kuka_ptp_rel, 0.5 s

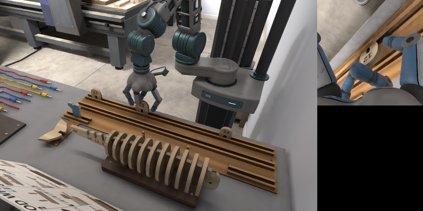R joints 69 -55 6 130 0 43 -20, 396 -226 51, 0 0 -100, 100 10 0, 84, tips 0 -126 136, 47 0 158, 0 -23 98, -48 0 158. Torso joints 583. Base. Camera 950 130 578, -69 -35 -63, -47 88 3

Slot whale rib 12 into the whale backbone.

PTP_REL {A1 -0.10, A2 0.04, A3 0.33, A4 0.08, A5 0.01, A6 -0.40, A7 0.05}
GRIP(83.5)
SET_index({index_x -10.8, index_y 0.0, index_z 0.5})
SET_ring({ring_x 9.6, ring_y 0.0, ring_z 1.1})
